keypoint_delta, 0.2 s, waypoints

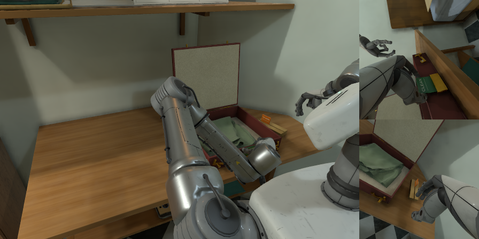R 537 476 823, 0 100 0, -33 0 94, 43, tips 14 21 134, 25 80 135, 7 80 135, -11 43 71. L 302 577 731, -34 52 78, -91 3 -42, 30, tips 13 -18 134, 17 -80 135, 7 -48 70, -11 -46 62. Base. Camera 659, 1 52 86, 100 -1 0

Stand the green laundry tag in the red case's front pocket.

R500500500502500496499500504t500500500i500500500m500500500r500500500 L500505500513501507486502495t500492499i501507499m500500500r500501501 B500500500
